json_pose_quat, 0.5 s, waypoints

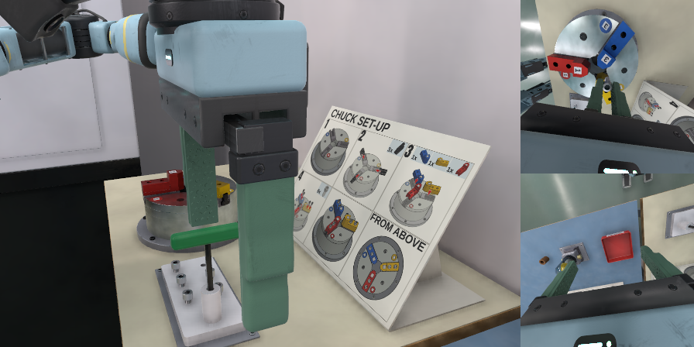R 312 -388 299, 0 0 -100, 0 100 0, 110. L 442 284 200, 0 -1 -100, 100 -7 1, 15. Base. Camera 255 -598 413, 34 89 -31, 93 -36 -2
{"right": {"position": [0.312, -0.388, 0.299], "rotation": [0.001, 0.000, -1.000, 0.000], "gripper": 0.110}, "left": {"position": [0.442, 0.284, 0.200], "rotation": [0.006, 0.730, 0.683, -0.003], "gripper": 0.015}, "base": [0.000, 0.000, 0.000]}

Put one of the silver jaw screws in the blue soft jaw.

{"right": {"position": [0.312, -0.388, 0.300], "rotation": [0.000, 0.000, -1.000, 0.000]}, "left": {"position": [0.461, 0.360, 0.188], "rotation": [0.006, 0.561, 0.828, 0.000], "gripper": 0.000}}
